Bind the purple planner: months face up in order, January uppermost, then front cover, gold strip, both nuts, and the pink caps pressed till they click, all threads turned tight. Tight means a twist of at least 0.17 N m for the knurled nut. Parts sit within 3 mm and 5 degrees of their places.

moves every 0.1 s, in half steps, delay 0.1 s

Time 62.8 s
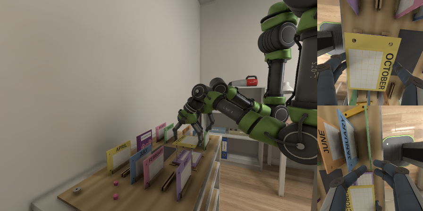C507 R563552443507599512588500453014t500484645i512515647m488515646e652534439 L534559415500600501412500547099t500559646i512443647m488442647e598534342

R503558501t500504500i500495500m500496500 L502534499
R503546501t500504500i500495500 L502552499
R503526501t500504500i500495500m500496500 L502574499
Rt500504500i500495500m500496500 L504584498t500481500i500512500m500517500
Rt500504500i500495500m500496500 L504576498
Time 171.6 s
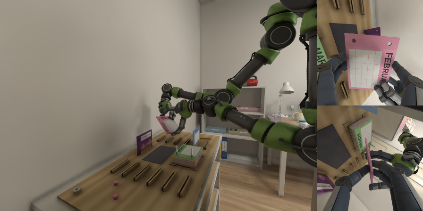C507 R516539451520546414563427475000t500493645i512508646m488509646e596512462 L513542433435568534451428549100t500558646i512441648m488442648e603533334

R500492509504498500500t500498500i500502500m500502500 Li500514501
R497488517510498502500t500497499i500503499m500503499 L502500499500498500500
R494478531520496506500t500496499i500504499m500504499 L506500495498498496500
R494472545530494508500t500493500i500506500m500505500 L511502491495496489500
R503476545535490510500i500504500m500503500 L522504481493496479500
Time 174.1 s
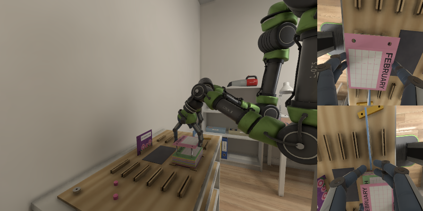C507 R549551450507599513588500453015t500483645i512516647m488515646e639533438 L534559414501600500412501548100t500558646i512441647m488441648e598534342

hold
hold
L502500499
L501504502500502500500
L501506502
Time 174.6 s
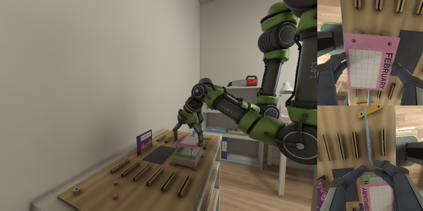C507 R550551450507599513588500452015t500483645i512516647m488515646e639533438 L534559414501600500412501548100t500558646i512441647m488441648e598534342

L501508502
L502510499
L502512499
L502510499
hold
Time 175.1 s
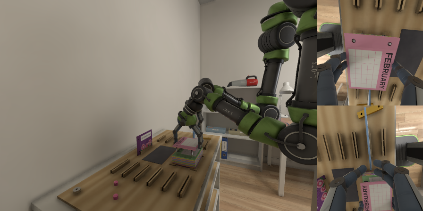C507 R549551450507599513588500452015t500483645i512516647m488515646e639533438 L534561414501600500412501548100t500558646i512441647m488441648e598534342

L502500499
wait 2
R502510499 L502514499
R503524501 L502532499
R503546501 L502546499
R501560502t500504500i500495500m500497500 L502546499t500487501i500511501m500511501
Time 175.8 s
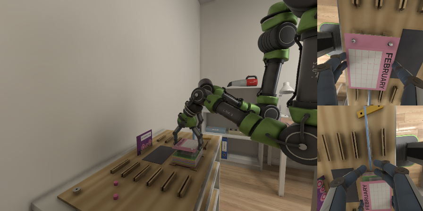C507 R549552450507599512588500452015t500483645i512516647m488515646e640533438 L534564414501600500412501548100t500558646i512441647m488441648e599534341

R500558500t500505500m500496500 L502530499t500496500i500504500m500504500
R503546501t500505500i500494500 Lt500501500i500499500m500499500
R502526499t500505500i500494499m500496500 L502498499t500502500i500498500m500498500
Rt500505500i500494499m500496500 L502490499t500503501i500497501m500497501
R502502499t500505500i500495500m500496500 L502478499t500504501i500496501m500496501
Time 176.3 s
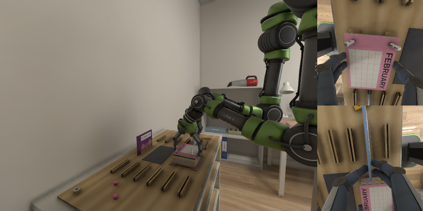C507 R550563450507599513588500452004t500489645i512510647m488511646e643533438 L533570414501600500412501548104t500560646i512439647m488440647e600533340

Rt500499500i500501500m500496500 L502468499t500505500i500496500m500496500
Rt500502499i500499499m500499500 L502456504502500504500t500504499i500497499m500497499
R502496499t500508496i500494497m500496498 L504448505502502505500t500503499
R502484499t500515493i500489495m500492496 L506450513503504512500m500498499
R502464499t500518491i500486494m500488494 L511460519506506517500
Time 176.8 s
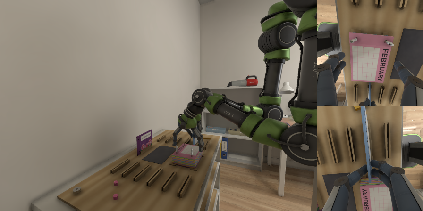C507 R550563450507599513588500452001t500491646i512508647m488509647e644533438 L533563415499600501413499548114t500566646i512435647m488435647e599534341

R500430500497500499500i500485494 L512470525507508521500t500501500i500499500
R500398500t500516492 L512476525508508523500
R493376503494500496500i500485493 L512478525508508523500
R483372510490502492500 L512480525508508523500
R454392525482504484500 L512478525508508523500
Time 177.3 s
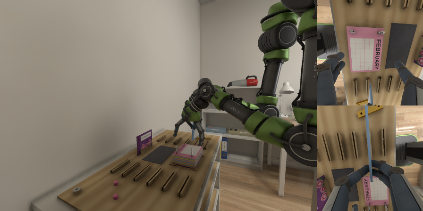C507 R549548450507599511588498452000t500492645i512508647m488508646e637532438 L535556420485599506416484553117t500568646i512433647m488434647e601533338

R428420540472504478500 L512480525507508521500
R405450552465506472500 L509480524507508521500
R397468558463506471500 L505480524508510523500
R395478550463506471500 L500478524508508523500
R400482532463506473500 L497478521508508523500
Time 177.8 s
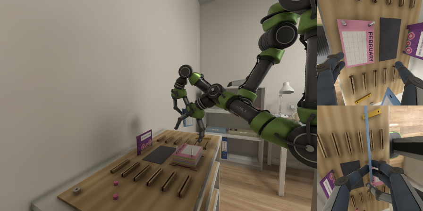C507 R534532458524597490584474452000t500492645i512508647m488508646e606522445 L536552426470594512424468556117t500568646i512433647m488434647e602533335

R403490496463508473500 L491476519508508523500
R409498456463508473500 L485476516508508523500
R417506419466506474500 L481474515508508523500
R424510396469506477500 L476474515508508523500
R435510398474506481500 L474474514508508523500
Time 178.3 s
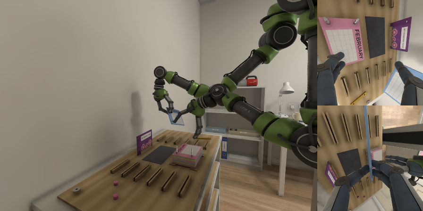C507 R513530456543583463573444460000t500492645i512508647m488508646e582503453 L533546430455587520434453558117t500568646i512433647m488434647e602533333

R449510407478506486500 L472474515508508523500
R467508438485504491500 L474474514508508523500
R483506464491502495500 L474474514506508523500
R496502486t500515493 L474474514506508523500
L474474516506510523500
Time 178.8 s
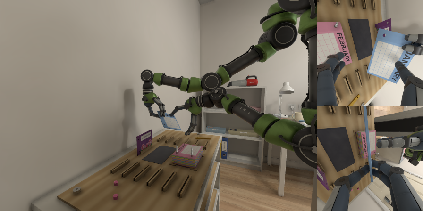C507 R503532439550571450565431467000t500492645i512508647m488508646e572489449 L527541434443577528446439559117t500568646i512433647m488434647e603533332

L476476515508508523500
L477478513507508521500
L481480511507506516500
R502498499 L484484509506506513500
L490488507504504509500
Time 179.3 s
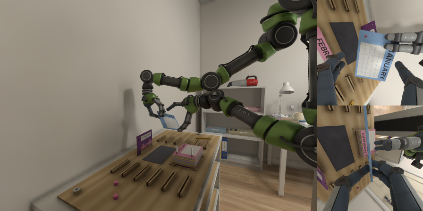C507 R503532438550570450565431468000t500492645i512508647m488508646e572489449 L521536437433566535460429558117t500568646i512433647m488434647e603533332

L493492503502502508500
hold
Ri500484492
hold
hold
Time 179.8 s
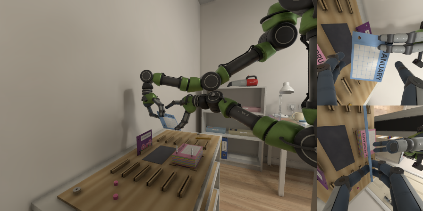C507 R502532438550570450565431468000t500492645i512508647m488508646e571489449 L519534438431562537465426558117t500568646i512433647m488434647e603533333

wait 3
L496502502498502501500
L491506504496504500500
L480514509493506499500
L473520512491506500500
L473520512
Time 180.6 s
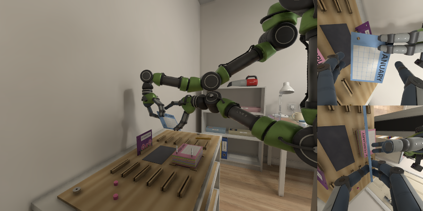C507 R502532438550570450565431468000t500492645i512508647m488508646e571489449 L517535439432563537466428560117t500568646i512433647m488434647e603533334

L481518511496502500500
L490510507
hold
hold
Lt500496500i500504500m500504500
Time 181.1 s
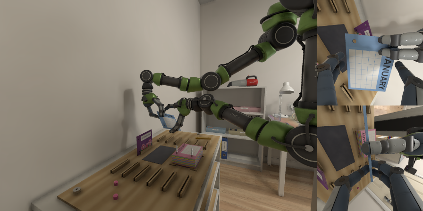C507 R502532438550570450565431468000t500492645i512508647m488508646e572489449 L513539441432564536467430563117t500568646i512433647m488434647e601533337

Lt500489500i500511500m500511500
Lt500489500i500511500m500511500
Lt500497500i500499500m500500499
Lt500497501i500502501m500502501
Lt500489502i500508502m500508502
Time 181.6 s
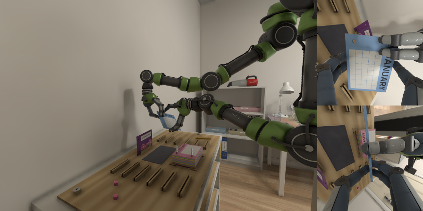C507 R502532438550570450565431468000t500492645i512508647m488508646e571489449 L513539441432564536467430563104t500560646i512439647m488440646e601533337

Rt500511495i500487494m500492496 Lt500482502i500515502m500514502
Rt500504499i500496498m500497499 Li500513501
R499494503t500499500i500501500m500501500 Lt500482501i500514501m500515501
R495486509502500504500t500498500i500502500m500502500
R486474517504500509500t500497500i500503500m500503500
R475460531506502517500t500496500i500504500m500504500 L506500495498498496500
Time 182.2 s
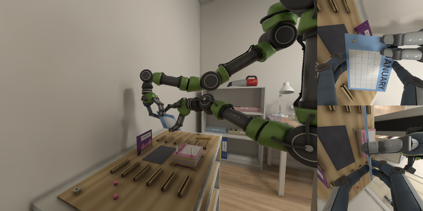C507 R502531439549571450565432467002t500490645i512510647m488510646e571488449 L513539441432564536467430563100t500558646i512441647m488441647e601533337

R465452543509502524500t500494500i500506500m500506500 L513502490498496490500
R466476546511504534500i500504499 L519506480495492480500
R473512541514504540500 L526508470492488473500
R481542535513504543500m500501500 L533512461489484466500
R483552534515504542500t500499500 L535512457487482462500
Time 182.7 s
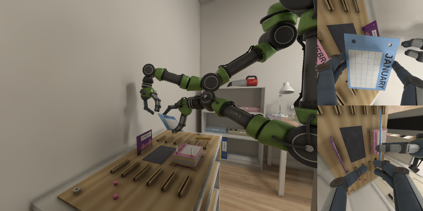C507 R494527447531584455577450461014t500484645i512515646m488516646e573490452 L516540437439573531456436563100t500558646i512441647m488441647e601533337

R485554535515504542500 L537514457488482459500
R485554535516504543500 L537514457488482459500
R485554535514504544500 L536516455488482459500
R486556533513504543500 L535514456488482459500
R487562530512504536500 L535516457488482459500
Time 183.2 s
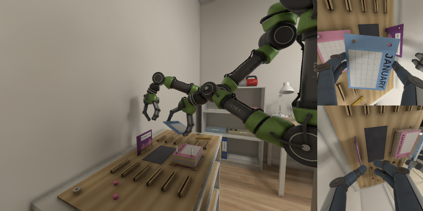C507 R490539455502593464587481455015t500483645i512516646m488516646e585505451 L524544427461590517432459560100t500558646i512441647m488441647e600533338

R488564527510504531500 L535518457488482459500
R491550519507502521500 L534532458485480458500
R496530511 L529546458486482460500
R499512503502500505500 L524554465488484464500
L518554472490486469500
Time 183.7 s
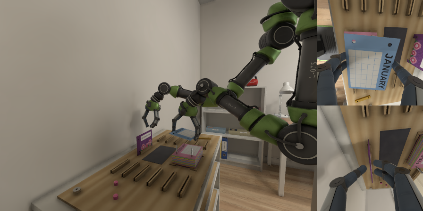C507 R487550460485594470588499453015t500483645i512516646m488516646e594513451 L531552418488599504416488552100t500558646i512441647m488441647e599534341

L511540482494490478500
R502498499 L506524489
L505510496498498496500
hold
hold
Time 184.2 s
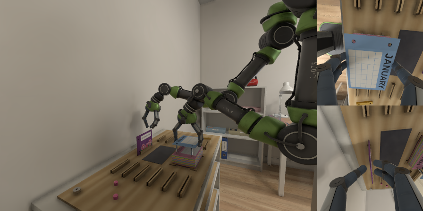C507 R487551460484594470588500453015t500483645i512516646m488516646e594514451 L534559414500600500412500548100t500558646i512441647m488441647e598534342

hold
L500502500
L500506500
L499508498
L502510499
L502510499
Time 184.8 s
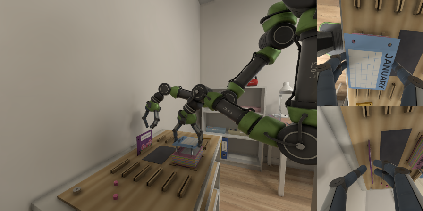C507 R487551460484594470588500453015t500483645i512516646m488516646e594514451 L533560414500600500412500548100t500558646i512441647m488441647e598534342

L502512499
hold
hold
hold
hold
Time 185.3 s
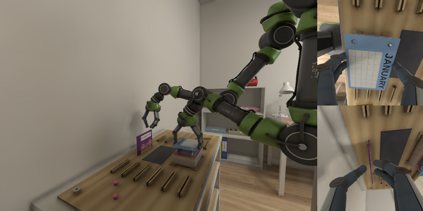C507 R487551460484594470588500453015t500483645i512516646m488516646e594514451 L533562414500600500412500548100t500558646i512441647m488441647e599534341

R501508497 L502512499
R499520494 L502526499
R498538490 L502538499
R496550486500502500500t500504500i500497500m500497500 L502538499t500487501i500511501m500511501
R494548487t500505500i500496500m500496500 L502526499t500496501i500504501m500504501
R495538489 L503510501t500501500i500499500m500499500
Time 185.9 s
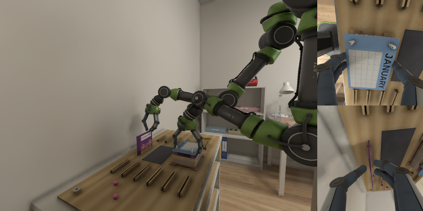C507 R486556459484594470588500453014t500484645i512515646m488515646e595514450 L533567414500600500412500548100t500558646i512441647m488441647e600534340

R499520494t500505500i500496500m500496500 L503488501t500502500i500498500m500498500
R501508497t500505500i500496500m500496500 L503468501t500503500i500497500m500497500
Rt500505500i500496500m500496500 L502442505503502507500t500504500i500496500m500496500
Rt500505500i500496500m500496500 L504426509507504515500t500506500i500495500m500495500
R502498499t500503499i500499500m500499500 L506428517512506525500
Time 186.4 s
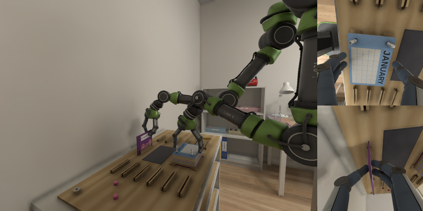C507 R485561457484594470588500452002t500491646i512510646m488510646e595514449 L533564414499600500412499548108t500562646i512437647m488437647e600534340

R502496499t500508495i500494497m500494497 L507442521513508534500
R502486499t500514492i500489495m500489495 L505454526516510539500
R504468498t500516491i500487494m500487494 L502458528517510541500t500501500
R512442497495500494500 L492458526517510543500t500501499i500500499
R523426494488500488500 L483460525517510543500
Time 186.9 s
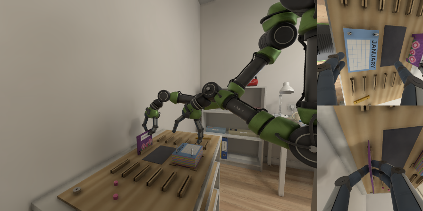C507 R485559457484594470588500452000t500493644i512509646m488509646e595514449 L533552419476596511418474551116t500567646i512434647m488434647e602533335

R540422491479500479500t500514493 L470460527517512543500
R554432488474502472500 L460462527517512541500
R559446489470502468500 L453462528517510541500
R559458489469502466500 L453462526518510540500
R556472488467502467500 L458466524517510536500
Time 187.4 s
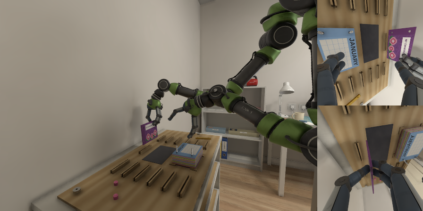C507 R494545455497590457586480453000t500493644i512509646m488509646e592512452 L526543426450583525435445552117t500568645i512434646m488434647e605533330

R554482488467502467500 L464472518514508531500
R554486488467500467500 L477480513508506523500
R553488491469500466500 L487490506
R553490491469500466500 L496496502502500505500
R550492490470502468500
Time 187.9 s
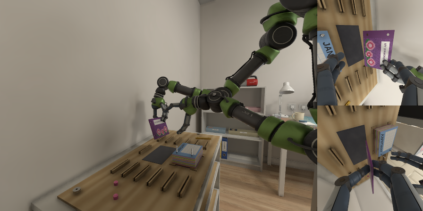C507 R506541452518576437576449460000t500493644i512509646m488509646e590509457 L518537430435568535451428550117t500568645i512434646m488434647e606532329

R547492492473502470500 L502498499
R541494492478502475500
R528494494484500483500
R516496497
hold
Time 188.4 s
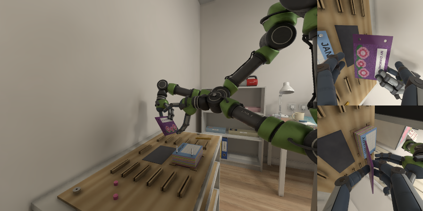C507 R515539450531557424563428471000t500493644i512509646m488509646e590508460 L518537430435567535452428549117t500568645i512434646m488434647e606532329

hold
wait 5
L497504503503500501500
L492510506505500502500
Rt500513494i500487494m500487494 L483518510509500505500
L477526513509500505500
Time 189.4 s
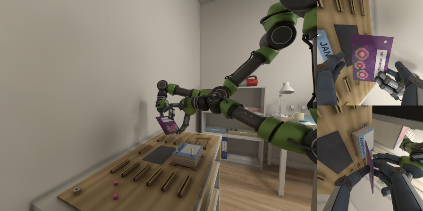C507 R516539450531556423562427472000t500493644i512509646m488509646e590508460 L517538431435567536452427548117t500568645i512434646m488434647e606532330

L478524514
L482518513
L490510507
hold
hold
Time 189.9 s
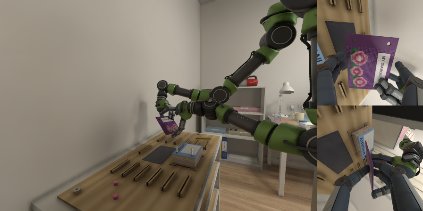C507 R516539450531556423562427472000t500493644i512509646m488509646e590508460 L512542433433564538453424545117t500568645i512434646m488434647e605533332

L502498499t500495500i500505500m500503499
Lt500487500i500513500m500511499
Lm500511500
Lt500497501i500502501m500502501
Lt500492502i500506502m500504502
